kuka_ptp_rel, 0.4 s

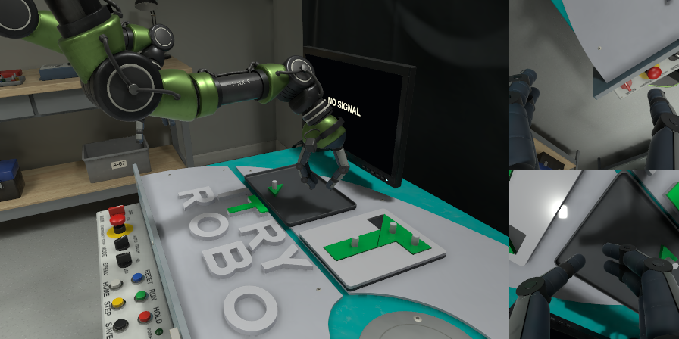R joints 36 12 77 -35 -70 -114, 445 -559 74, 0 1 -100, 8 100 1, 20, tips 0 -19 146, 12 18 146, -12 18 146. L joints -29 42 39 20 -116 32, 544 -78 134, 0 0 -100, -100 0 0, 126, tips 0 75 145, 12 -74 147, -12 -74 147. Torso joints 769. Camera -307 -676 459, 85 31 -42, 32 -95 -5

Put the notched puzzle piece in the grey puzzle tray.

R: PTP_REL {A1 10.34, A2 5.20, A3 -7.13, A4 3.20, A5 7.33, A6 -8.36}
